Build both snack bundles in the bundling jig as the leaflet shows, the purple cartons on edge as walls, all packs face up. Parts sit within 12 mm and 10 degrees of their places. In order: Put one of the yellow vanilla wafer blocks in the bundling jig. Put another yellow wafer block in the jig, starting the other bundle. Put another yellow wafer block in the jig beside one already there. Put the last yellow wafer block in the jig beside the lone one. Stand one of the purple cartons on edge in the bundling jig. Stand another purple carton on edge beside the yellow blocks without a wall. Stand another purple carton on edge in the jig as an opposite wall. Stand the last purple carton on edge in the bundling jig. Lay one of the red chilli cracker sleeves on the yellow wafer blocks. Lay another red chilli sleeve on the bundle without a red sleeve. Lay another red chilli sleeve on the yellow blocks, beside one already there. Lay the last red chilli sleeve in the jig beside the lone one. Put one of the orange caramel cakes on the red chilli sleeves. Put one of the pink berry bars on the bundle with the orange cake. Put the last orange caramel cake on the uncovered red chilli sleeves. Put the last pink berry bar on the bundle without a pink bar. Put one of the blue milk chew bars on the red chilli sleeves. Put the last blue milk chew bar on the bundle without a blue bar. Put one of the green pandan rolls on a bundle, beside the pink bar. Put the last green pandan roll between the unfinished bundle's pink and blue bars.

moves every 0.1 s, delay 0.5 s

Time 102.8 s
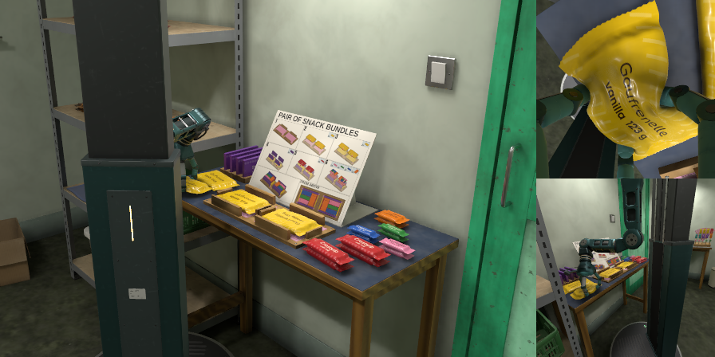C520 R429674713500600500597500476070t500452652i536521652m465520652e415612651

hold
Rt500501500
hold
hold
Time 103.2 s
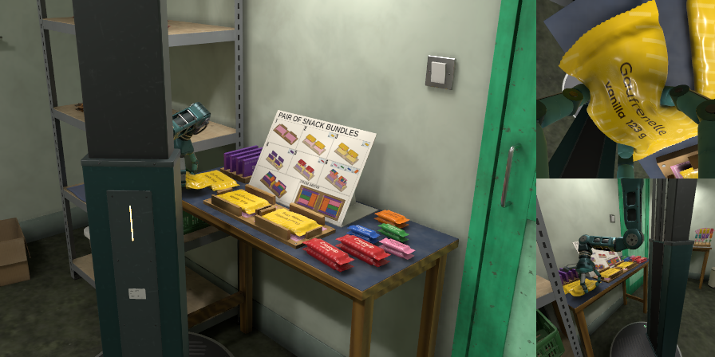C520 R429673713500600500597500476072t500452652i537522653m465520652e415612651

R503497497502497498500
R508493492505493494500
R516491485508486489500
R525490478511479485500
R530490473510474482500
R531490472508472479500
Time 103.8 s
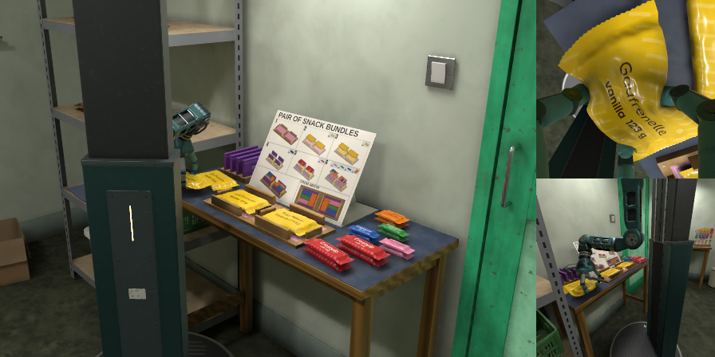C520 R429673713500600500597500476072t500451653i537522653m464521653e414612651

R532490472505471478500
R532489473502471478500
R533488473499471479500
R534487473495471480500
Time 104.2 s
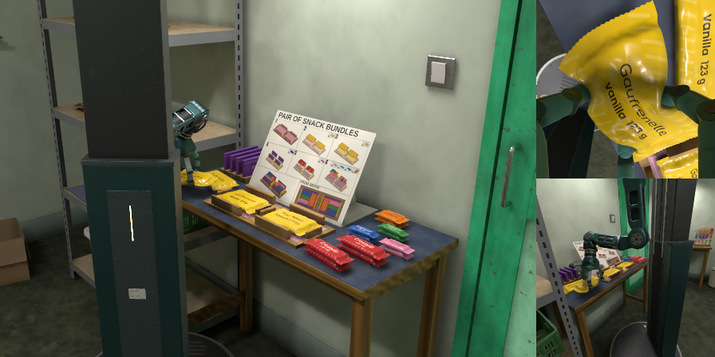C520 R437669707514598515599486498072t500451653i537522653m464521653e408611642

R535487473491470483500
R535488474487470485500
R536490474484470488500
R537491474482470491500
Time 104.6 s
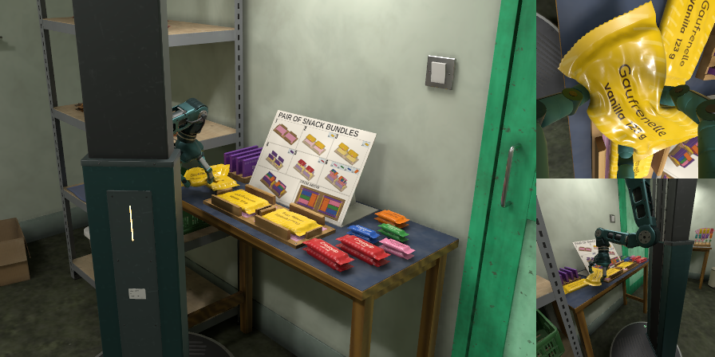C520 R449665697531590530587460530072t500451653i537521653m464521653e401609638

R538493474480470495500
R538495474479469498500
R538497475480469499500
R538499475481468500500
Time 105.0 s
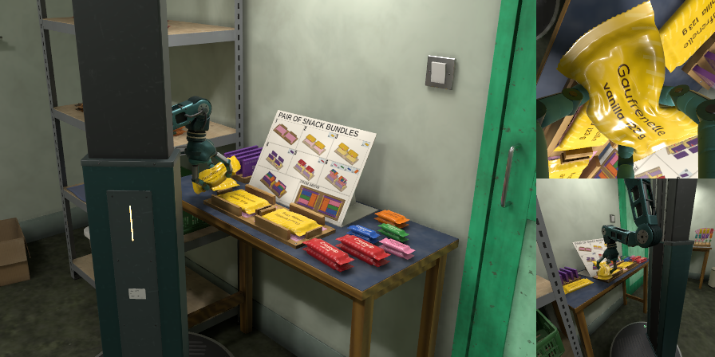C520 R465659685537585537549449570072t500451653i537522653m464521653e397610643

R539500475482467501500
R540501474484467501500
R540503474486466501500
R541504473488465501500
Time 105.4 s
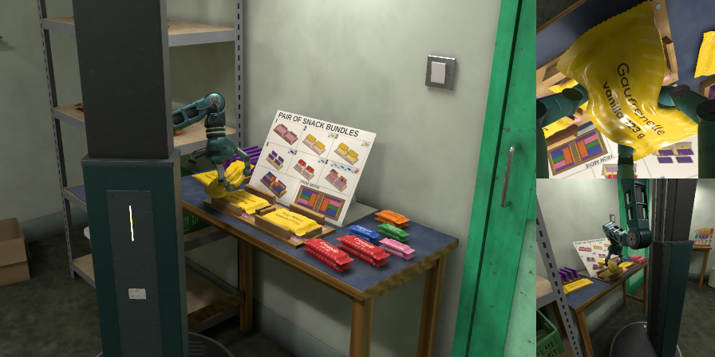C520 R480657674527592527509469595072t500451653i537522653m464521653e407612651

R541505473489465502500
R541505473490465502500
R540506474492465502500
R539506475493465503500
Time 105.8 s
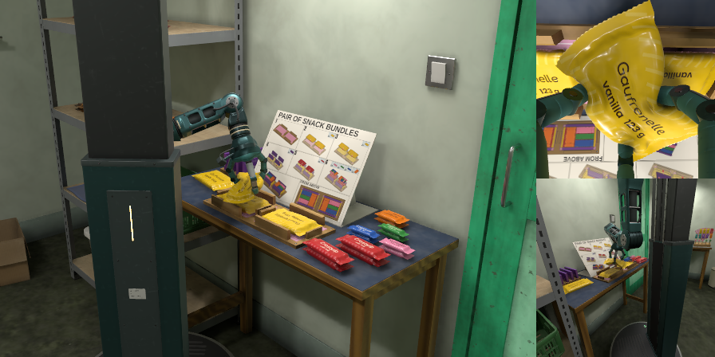C520 R493658665516597517470489595072t500451653i537522653m464521653e416612654

R534505479495471502500
R526504484496478501500
R515502491498487501500
R506500497
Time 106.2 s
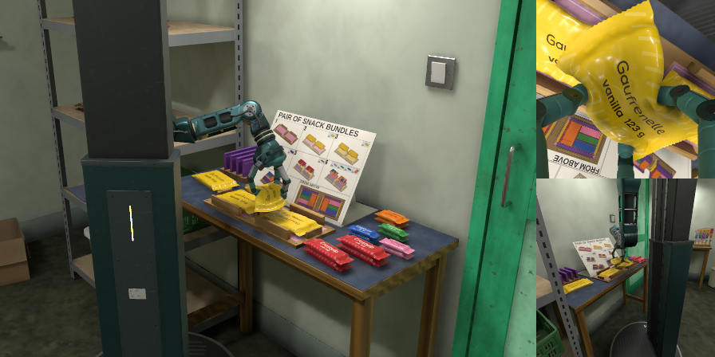C520 R511660652505600506424500565072t500451653i537522653m464521653e431611655

R501499500500499499500
hold
hold
hold
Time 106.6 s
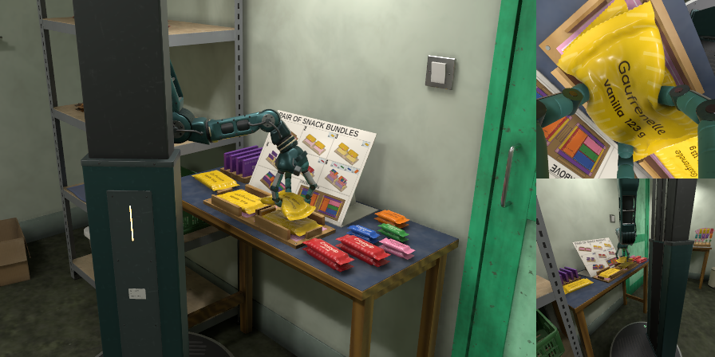C520 R523663644500600500405500532072t500451653i537522653m464521653e441609653

hold
R499508500
R499516500
R499520500
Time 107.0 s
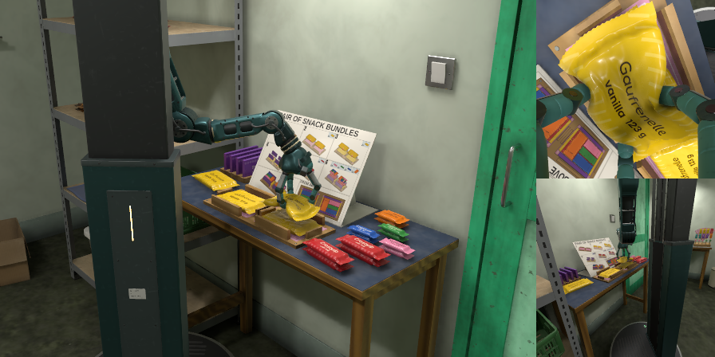C520 R524663644500600500404500530072t500451653i537522653m464521653e441609653

R500518500
R500511500
R500504500
hold
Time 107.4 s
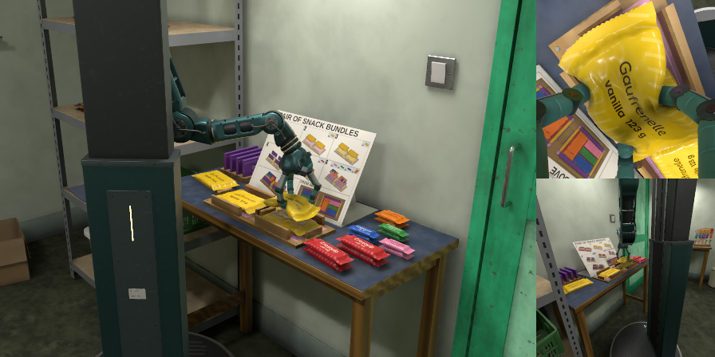C520 R524665644500600500404500530072t500451653i537522653m464521653e441609653

hold
hold
Rt500499500i500500499m499500500
R500499500t500492501i508505501m491505501
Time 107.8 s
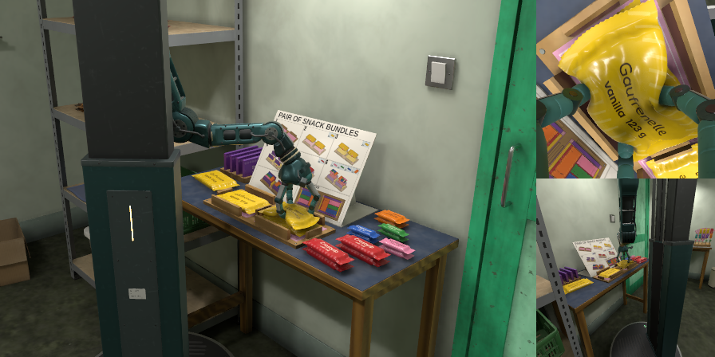C520 R524671644500600500405500530072t500451653i537522653m464521653e441609653

Rt500485500i517510500m481511500
Rt500484500i518511500m480511500
Ri514508499
Ri507504499m493504499
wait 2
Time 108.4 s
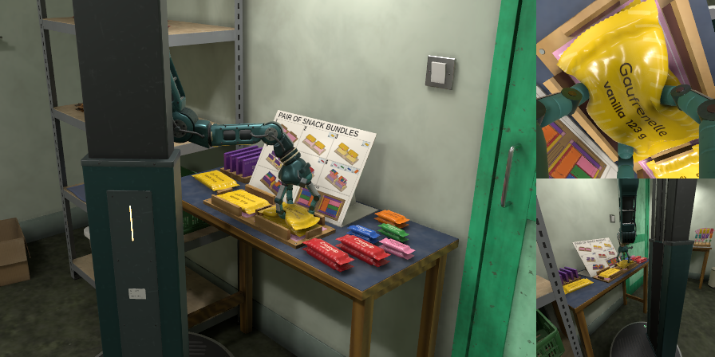C520 R524671644500600500405500530083t500446653i542524653m459523653e441609653

hold
hold
hold
hold
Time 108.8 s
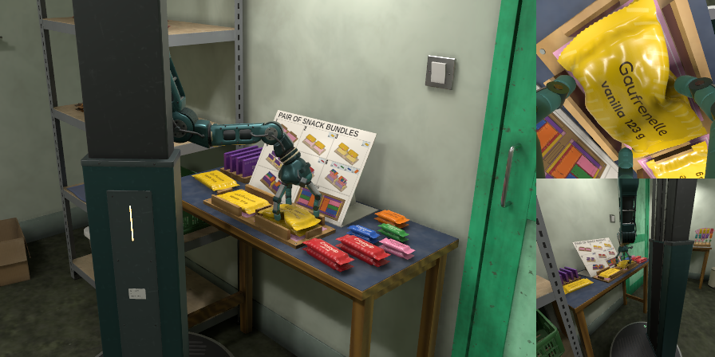C520 R524671644500600500405500530117t500433653i558533653m442533653e441609653

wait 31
R500490500t500495500i504502500m496502500
R499480501t500489500i509505500m491505500
R494479508500501500500t500487500i513508500m487508500
R486486518t500488500i511506500m489507500
R476494532500502500500
R468499542500503500500t500496499
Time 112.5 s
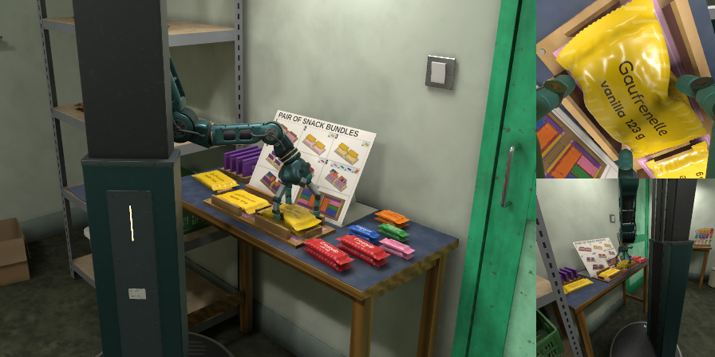C520 R524670644500600500405500530119t500432653i559534653m441534653e441609653

R464501548500503500500
R463502550500503500500t500500499
R462502551500503500500
R462502551500503501500
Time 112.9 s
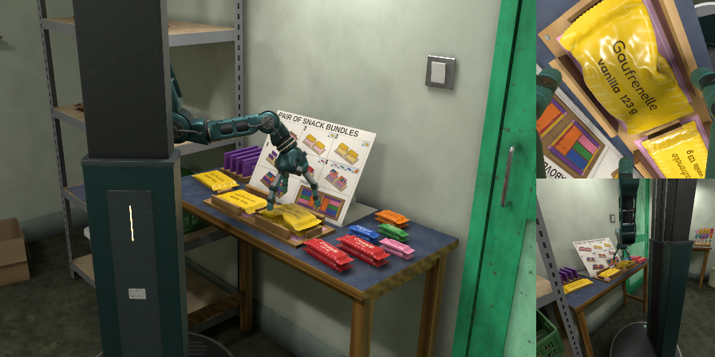C520 R518663651501600500405501531148t500416653i573542653m427542652e435610655

R462503551501503501500
R463503551501503501500t500500501
R463503551500503500500
R462503552500503500500
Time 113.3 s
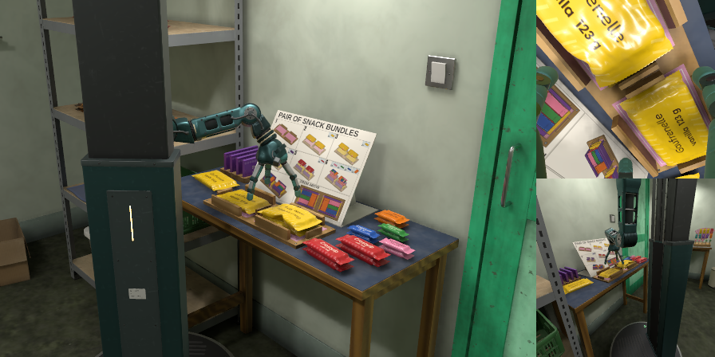C520 R505664668501600499406502535148t500415652i573542653m427542653e426612657

R462503552501503501500
R463503552501503501500
R464504553500503501500
R466505554
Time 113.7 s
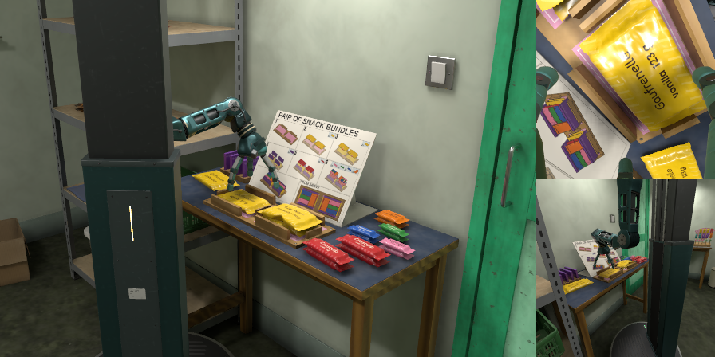C520 R487665692502600499408502540148t500415653i573542653m427542653e419612657

R471507555501501502500
R478509553
R486509543501499502500
R493507531501498502500
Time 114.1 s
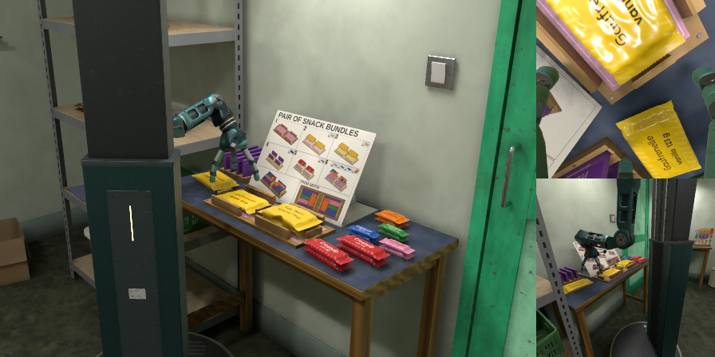C520 R473666710503600499410503543148t500416653i573542653m427542653e421612661

R498504516
R500501505501499501500
hold
hold
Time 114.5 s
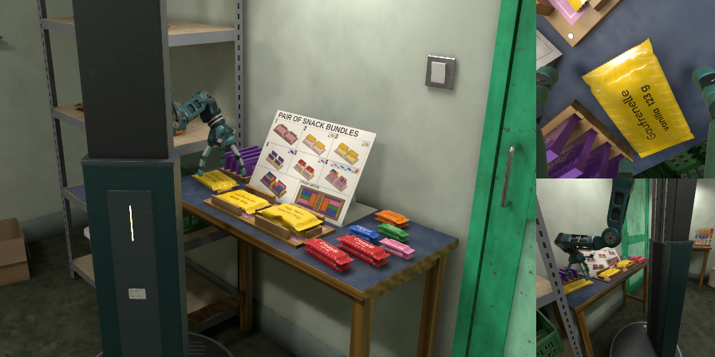C520 R461669733502600499410502544148t500416653i573542653m427542653e424609679

R498510503500501500500
R496520505
R497526504
R499524502
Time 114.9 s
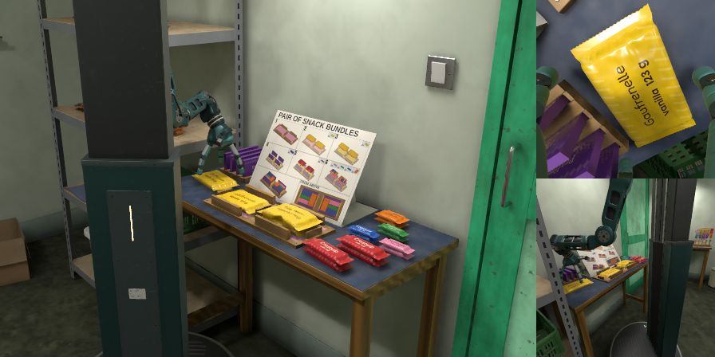C520 R461670738500600500410500543148t500416653i573542653m427542653e425607683

R500516500
R499512497498500501500
Rm505497503
Rm507496504
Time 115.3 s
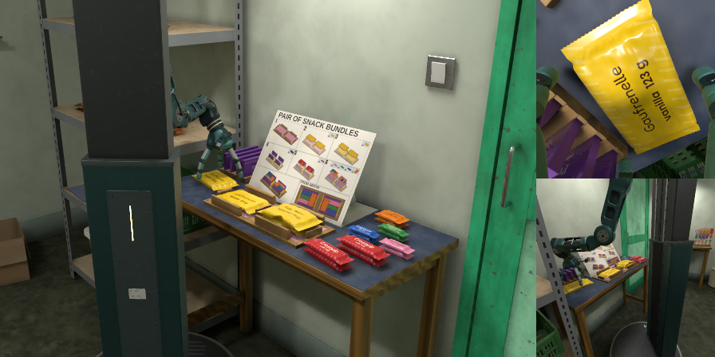C520 R460677739501600500410501544148t500416653i573542653m426543652e425607685

Rt500503500i498499500m509495503
Rt500509500i493496500m512493503
Rt500511500i490494500m514492502
Rt500510499i491495499m510494503
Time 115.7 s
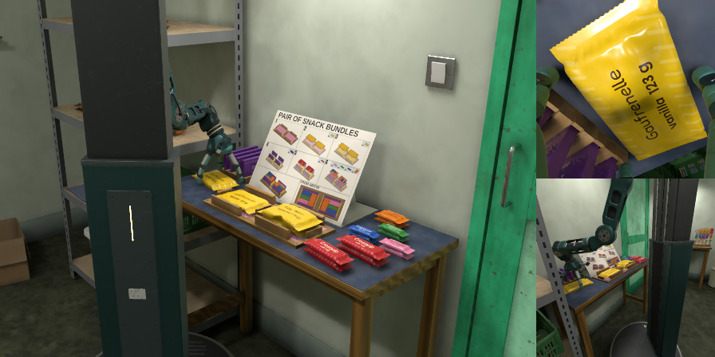C520 R460679739500600505410498544148t500416653i573542653m422545650e425607683

Rt500507499i491495499m504497503
Rt500505500i490494500
Rt500504500i489494500
Rt500504500i490494500
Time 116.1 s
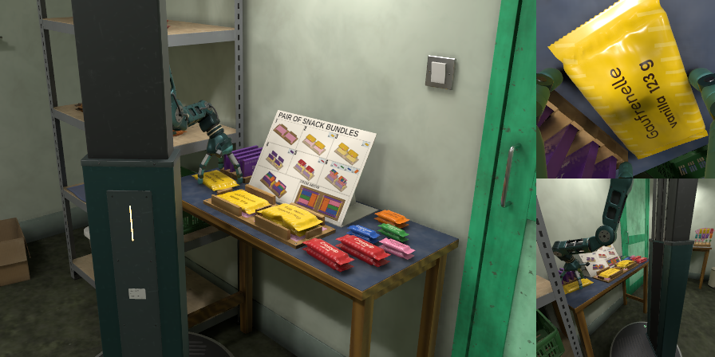C520 R460679740500600506410498544143t500424653i566538653m425544649e425607683

Rt500505500i495497500
Rt500505500i496497500
Rt500505500
Rt500504500
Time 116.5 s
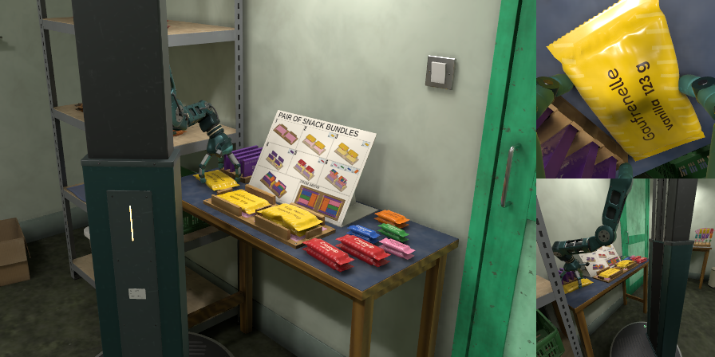C520 R460679739500600505410498544133t500431653i557533652m423544649e425607683

Rt500504500
R499507499t500504500
Rt500504500
Rt500504500
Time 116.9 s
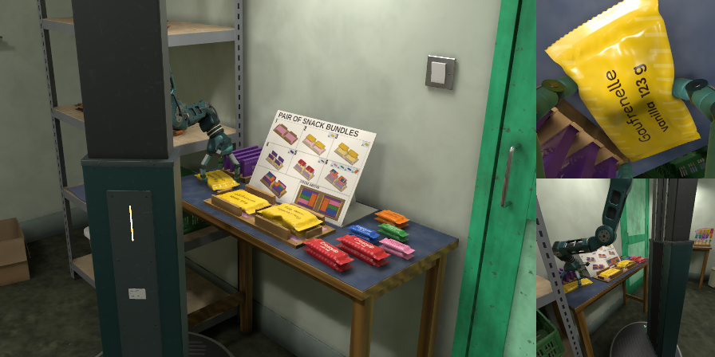C520 R460679739500600505410498544124t500437652i551530652m423545649e425607683

Rt500499500m508495504
Rt500496501i492496501m514492506
Rt500501501i486492500m520488507
Rt500507501i483490499m524486508
Rt500509500m524486507
Rt500508499i490494498m524486505
Rt500507499i492496498m524486505
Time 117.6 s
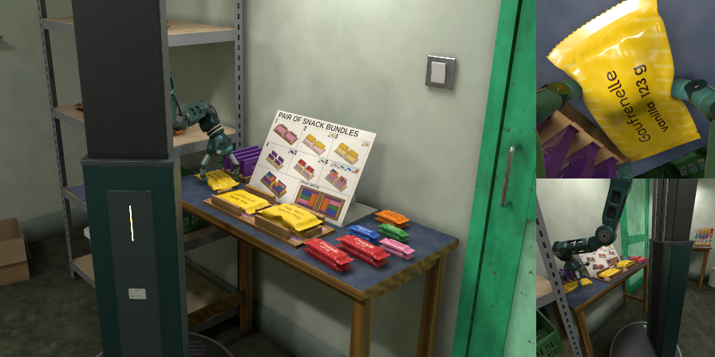C520 R460679739500600505410498544122t500439653i550529652m423544649e425607683

Rt500506499i493496498m524486504
R499508493t500506500i493496499m525486505
R499505493t500507500i493496499m526485504
R499500492i493496499m526485504
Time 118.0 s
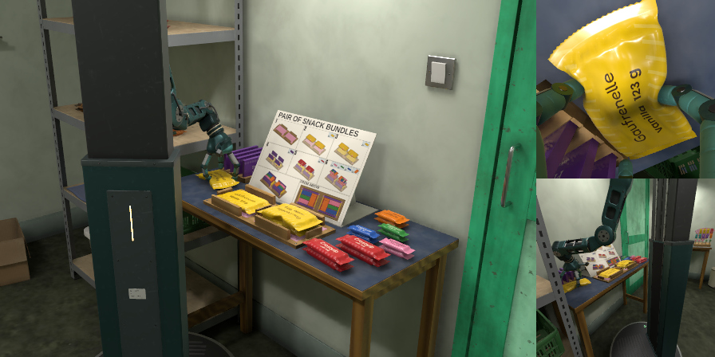C520 R460679741500600506410497543105t500444653i537521652m428542651e425607683

R499490492t500506499m525485503
R500481492t500503499i497499500m523487503
R501483494i499499500m516491501
Rt500503500i498499501m504498500
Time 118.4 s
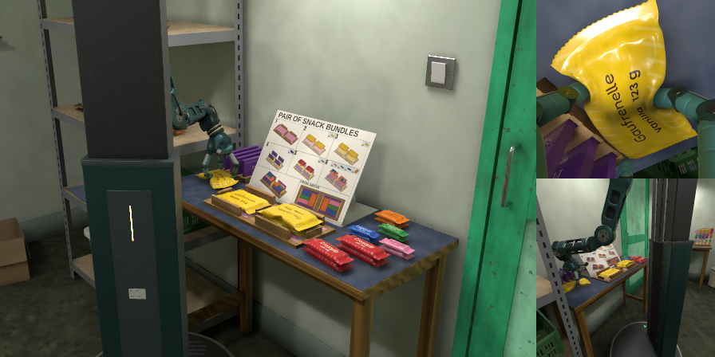C520 R460679741500600506410498543098t500448653i533519651m429541650e425607684

Rt500493501i518510502m503498500
Rt500490501i520511502m500500499
Ri517510500
hold
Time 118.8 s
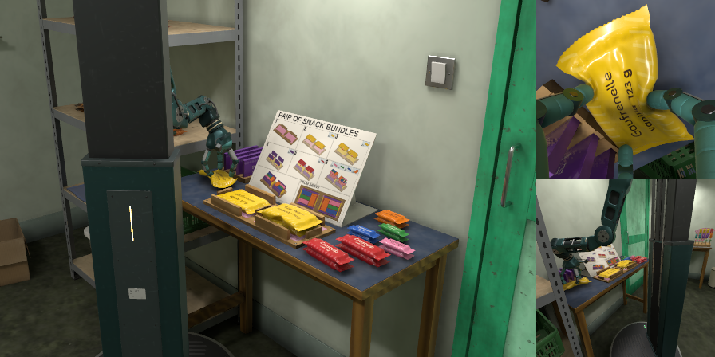C520 R460674739500600502410499543076t500453652i530517651m450529653e425607683

Rt500501499i499500499m501499500
Rt500507500i493496500m506496500
R501500501t500512500i489494500m511494500
R501501501t500512500i489494500m511494500
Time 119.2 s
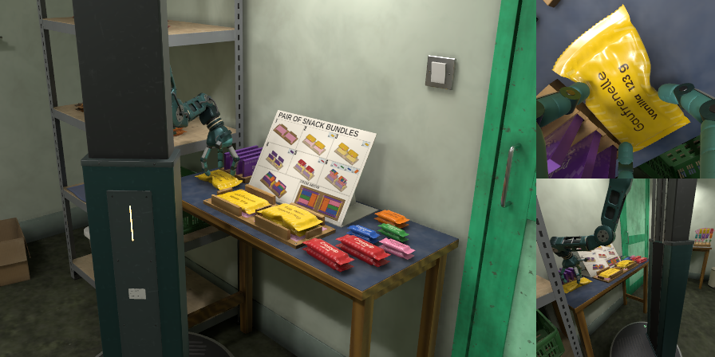C520 R460673739500600500410500544092t500445653i546527653m452528652e425607684

Rt500512500i490494500m510494500
Rt500512500i490494500m510494500
Rt500512500i490494500m510494500
R500503500t500502500i498499500m502499500
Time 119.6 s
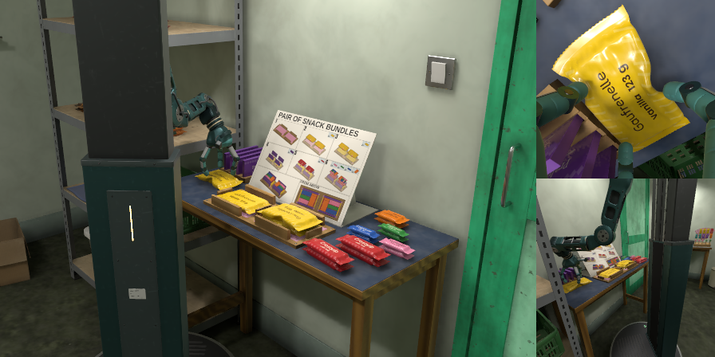C520 R460673739500600500410500544086t500449653i544526652m455526652e425607684

R500508500t500505498i494496498m506496498
R500511500t500503500i498499500m502499500
R500511500i497498500m503498500
R500507500t500499501i500500501m500500501
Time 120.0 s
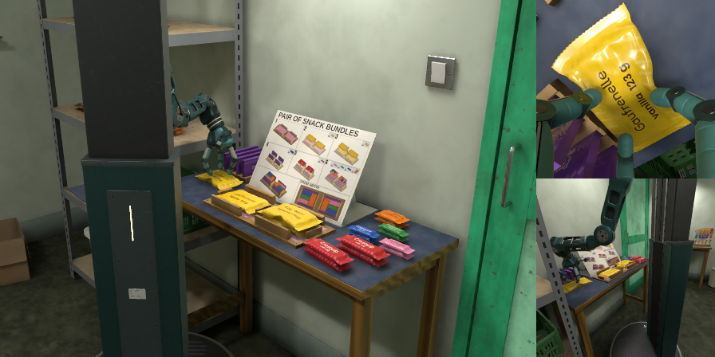C520 R460673739500600500410500544053t500466653i530518652m469518652e425607684

Rt500504499i494496499m506496499
Rt500509497i489493496m512493496
Rt500510497i488493496m512493496
R500501500i493496497m508495497
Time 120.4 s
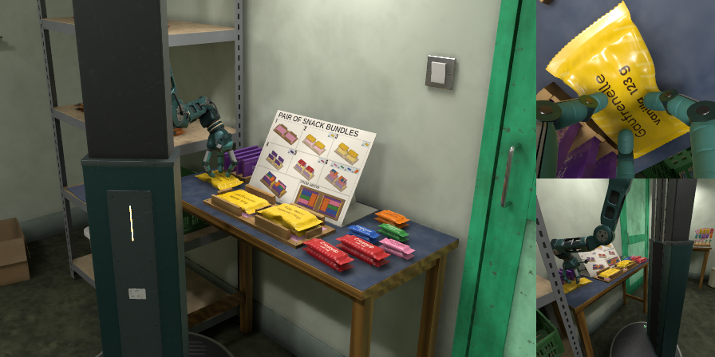C520 R460677739500600500410500544044t500471652i526515652m473516652e426607685

R500501500t500501500i498499500m503498500
Rt500499501i501500501m500500501
Rt500498502i501501502m499500501
R496500497t500495502i504502502m497502501
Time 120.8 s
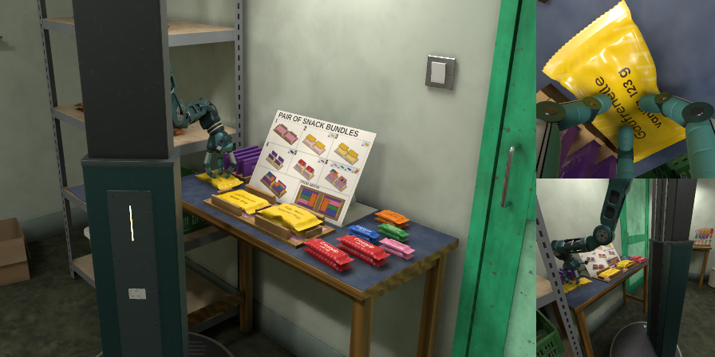C520 R460677739500600500410500544028t500478650i518511650m480511650e426607685

R492500493500499500500t500489502i510506502m491505502
R489501490500498500500t500484501i514508501m487507501
R488501489500497500500t500486501i514508501m488507501
R487501490500497500500t500488500i513507501m490506500
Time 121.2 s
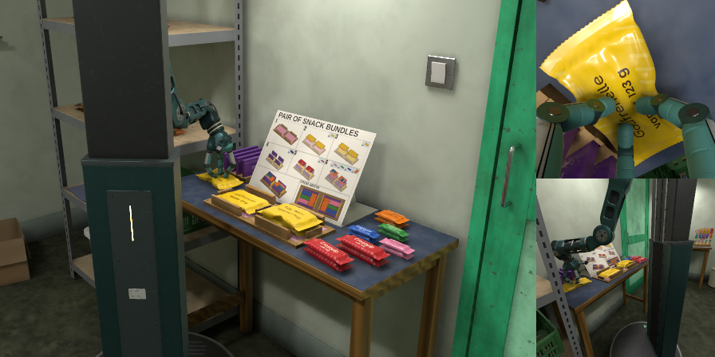C520 R460677739500600500410500544027t500478651i519511651m480511651e426607685

R487501490499497500500t500491500i512507501m491505500
R488501490t500492500i511506501m493504500
R489501491500498501500i509505501
R493500494t500501500i499500500m501499500
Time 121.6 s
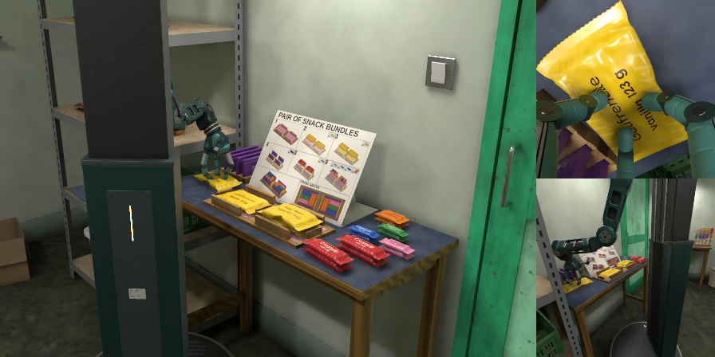C520 R456677736500600501409500541049t500466652i527516651m471517652e423608680

R497500498500499500500t500506500i492496499m509495499
R499495500t500511498i487492497m514492497
R500490500t500511498i488493497m514492497
R500484500t500507499i493496498m508495498
